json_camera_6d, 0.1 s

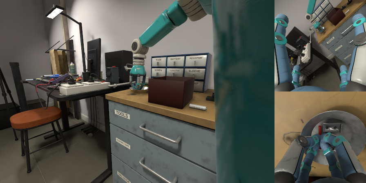R -1 -12 607, -7 98 21, 99 4 13, 0, tips 0 -7 124, 8 0 124, 0 7 124, -8 0 124. L -355 -113 2, 69 -8 72, 72 13 -68, 126, tips 0 73 123, 73 0 123, 0 -73 123, -73 0 123. Head -52 12. Camera 135, 0 -98 -21
{"right": {"position": [-0.001, -0.012, 0.607], "rotation": [-0.116, -0.213, 0.970, 0.991, 0.040, 0.127], "gripper": 0.000, "thumb": [0.000, -0.007, 0.124], "index": [0.008, 0.000, 0.124], "middle": [0.000, 0.007, 0.124], "ring": [-0.008, 0.000, 0.124]}, "left": {"position": [-0.355, -0.113, 0.002], "rotation": [0.035, -0.988, -0.149, 0.720, 0.128, -0.682], "gripper": 0.126, "thumb": [0.000, 0.073, 0.123], "index": [0.073, 0.000, 0.123], "middle": [0.000, -0.073, 0.123], "ring": [-0.073, 0.000, 0.123]}, "head": [-0.900, 0.214]}

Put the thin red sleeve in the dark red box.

{"right": {"position": [-0.001, -0.011, 0.608], "rotation": [-0.116, -0.212, 0.970, 0.991, 0.040, 0.127], "gripper": 0.000, "thumb": [0.000, 0.004, 0.118], "index": [-0.007, 0.000, 0.115], "middle": [0.000, -0.009, 0.114], "ring": [0.008, 0.000, 0.114]}, "left": {"position": [-0.355, -0.113, 0.002], "rotation": [0.035, -0.988, -0.150, 0.720, 0.129, -0.682], "gripper": 0.126, "thumb": [0.000, 0.073, 0.123], "index": [0.073, 0.000, 0.123], "middle": [0.000, -0.073, 0.123], "ring": [-0.073, 0.000, 0.123]}, "head": [-0.901, 0.214]}
